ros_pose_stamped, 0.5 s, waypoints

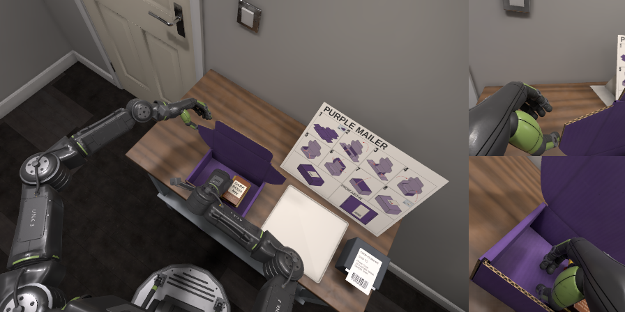R 513 16 868, 5 -3 -100, 99 -13 6, 23, tips 14 28 124, 24 67 125, 6 67 125, -10 40 66, -22 39 60. L 673 129 993, 0 -71 -71, -98 14 -14, 34, tips 15 -22 124, 21 -72 125, 4 -71 125, -12 -72 121, -27 -74 110. Base. Camera 219 -92 1810, 41 9 -91, 35 -93 7
right_pose: {position: {x: 0.5127, y: 0.0165, z: 0.8683}, orientation: {x: 0.751, y: 0.659, z: 0.011, w: 0.028}}
right_gripper: {position: 0.0232}
right_thumb: {thumb_x: 0.0140, thumb_y: 0.0284, thumb_z: 0.1236}
right_index: {index_x: 0.0236, index_y: 0.0668, index_z: 0.1251}
right_middle: {middle_x: 0.0063, middle_y: 0.0665, middle_z: 0.1252}
right_ring: {ring_x: -0.0098, ring_y: 0.0401, ring_z: 0.0661}
right_little: {little_x: -0.0216, little_y: 0.0389, little_z: 0.0599}
left_pose: {position: {x: 0.6731, y: 0.1295, z: 0.9929}, orientation: {x: 0.583, y: -0.716, z: 0.297, w: 0.241}}
left_gripper: {position: 0.0343}
left_thumb: {thumb_x: 0.0147, thumb_y: -0.0221, thumb_z: 0.1243}
left_index: {index_x: 0.0209, index_y: -0.0716, index_z: 0.1254}
left_middle: {middle_x: 0.0038, middle_y: -0.0712, middle_z: 0.1249}
left_ring: {ring_x: -0.0124, ring_y: -0.0719, ring_z: 0.1214}
left_little: {little_x: -0.0275, little_y: -0.0736, little_z: 0.1095}
base: {forward: 0.0000, left: 0.0000, turn_left: 0.000}

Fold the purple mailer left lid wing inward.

right_pose: {position: {x: 0.5130, y: 0.0163, z: 0.8598}, orientation: {x: 0.751, y: 0.660, z: 0.010, w: 0.029}}
right_gripper: {position: 0.0259}
right_thumb: {thumb_x: 0.0153, thumb_y: 0.0264, thumb_z: 0.1248}
right_index: {index_x: 0.0232, index_y: 0.0666, index_z: 0.1252}
right_middle: {middle_x: 0.0062, middle_y: 0.0667, middle_z: 0.1253}
right_ring: {ring_x: -0.0098, ring_y: 0.0400, ring_z: 0.0664}
right_little: {little_x: -0.0214, little_y: 0.0389, little_z: 0.0600}
left_pose: {position: {x: 0.6706, y: 0.1206, z: 0.9915}, orientation: {x: 0.584, y: -0.716, z: 0.297, w: 0.242}}
left_gripper: {position: 0.0344}
left_thumb: {thumb_x: 0.0148, thumb_y: -0.0219, thumb_z: 0.1243}
left_little: {little_x: -0.0276, little_y: -0.0737, little_z: 0.1095}
base: {forward: 0.0000, left: 0.0001, turn_left: 0.000}
